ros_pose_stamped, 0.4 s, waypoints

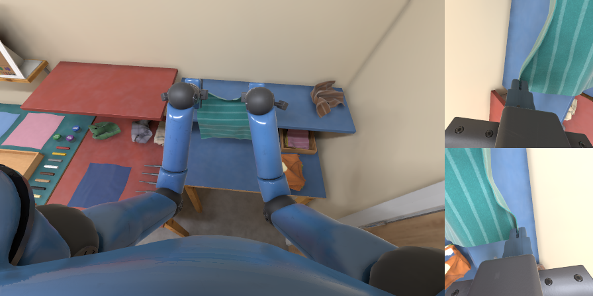R 647 -49 1244, 77 2 -64, 64 2 77, 2. L 646 153 1243, 77 -3 -63, -63 1 -77, 2. Base. Camera 98 7 1755, 51 6 -86, 11 -99 0
right_pose: {position: {x: 0.6470, y: -0.0488, z: 1.2436}, orientation: {x: 0.632, y: 0.648, z: 0.303, w: 0.299}}
right_gripper: {position: 0.0019}
left_pose: {position: {x: 0.6462, y: 0.1535, z: 1.2426}, orientation: {x: -0.630, y: 0.648, z: -0.309, w: 0.295}}
left_gripper: {position: 0.0019}
base: {forward: 0.0000, left: 0.0000, turn_left: 0.000}

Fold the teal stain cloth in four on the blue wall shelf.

right_pose: {position: {x: 0.6912, y: -0.0488, z: 1.2437}, orientation: {x: 0.634, y: 0.651, z: 0.297, w: 0.294}}
right_gripper: {position: 0.0005}
left_pose: {position: {x: 0.6903, y: 0.1539, z: 1.2433}, orientation: {x: -0.632, y: 0.652, z: -0.301, w: 0.291}}
left_gripper: {position: 0.0000}
base: {forward: -0.0001, left: 0.0000, turn_left: 0.000}
